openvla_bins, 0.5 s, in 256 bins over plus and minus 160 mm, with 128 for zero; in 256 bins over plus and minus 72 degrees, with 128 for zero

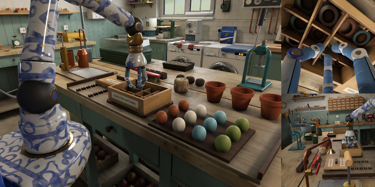R -13 -33 892, 5 94 34, -72 -21 67, 17, tips 0 -17 147, 14 8 147, -14 8 147. Base. Camera 386, -2 -93 -36

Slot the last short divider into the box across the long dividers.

79 98 172 126 82 112 32 128 128 128 128 128 128 128 128 128 128 128 128
